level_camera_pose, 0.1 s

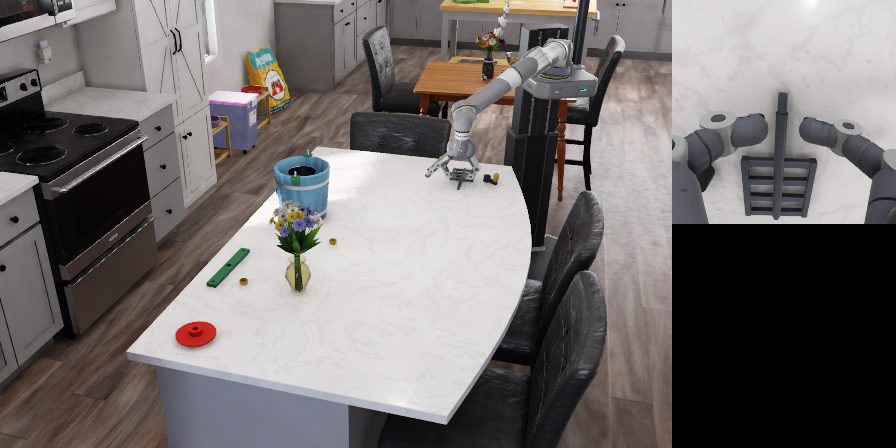R 486 1181 2694, 0 100 0, -96 0 28, 24, tips 0 -25 158, 30 124 157, 0 22 160, -30 125 157. Base. Camera 1234, -1 46 89, 100 1 0
R622795924500600500404500528024t500500500i500500500m500500500r500500500 B500500500

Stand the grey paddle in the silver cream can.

R622801923500600500404500528024
